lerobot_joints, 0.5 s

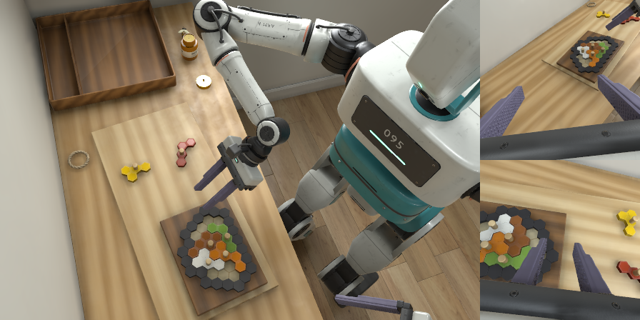R joints 92 53 -113 138 -145 84 106, 447 -223 97, 63 -13 -77, -20 -98 0, 46. L joints 17 51 7 126 -91 81 -21, 449 208 239, 45 -66 -60, -84 -54 -4, 128. Torso joints 316. Base. Camera 714 142 1083, -36 -35 -87, -79 60 8
{"right_j1.pos": 91.5, "right_j2.pos": 53.1, "right_j3.pos": -112.6, "right_j4.pos": 138.3, "right_j5.pos": -145.2, "right_j6.pos": 83.9, "right_j7.pos": 106.2, "right_grip.pos": 36, "left_j1.pos": 17.3, "left_j2.pos": 51.1, "left_j3.pos": 6.5, "left_j4.pos": 125.5, "left_j5.pos": -91.3, "left_j6.pos": 80.8, "left_j7.pos": -21.1, "left_grip.pos": 100, "t1.pos": 315.5, "forward.pos": 0.0, "left.pos": 0.0, "turn_left.pos": 0.0}

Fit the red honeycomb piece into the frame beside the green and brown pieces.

{"right_j1.pos": 91.6, "right_j2.pos": 89.9, "right_j3.pos": -118.3, "right_j4.pos": 140.4, "right_j5.pos": -152.6, "right_j6.pos": 54.3, "right_j7.pos": 73.7, "right_grip.pos": 36, "left_j1.pos": 17.4, "left_j2.pos": 51.1, "left_j3.pos": 6.5, "left_j4.pos": 125.6, "left_j5.pos": -91.3, "left_j6.pos": 80.8, "left_j7.pos": -21.0, "left_grip.pos": 100, "t1.pos": 315.5, "forward.pos": -0.2, "left.pos": 0.0, "turn_left.pos": 0.0}
